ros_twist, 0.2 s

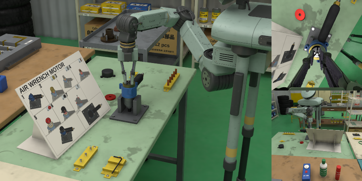R 575 143 169, 0 0 -100, -87 -50 0, 16. Base. Camera -219 1513 905, 43 -78 -45, -88 -48 -1

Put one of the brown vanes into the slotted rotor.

twist: {linear: {x: -0.002, y: -0.007, z: 0.065}, angular: {x: 0.00, y: 0.00, z: 0.04}}
gripper: {position: 0.013}
cmd_vel: {linear: {x: 0.000, y: 0.000}, angular: {z: 0.00}}
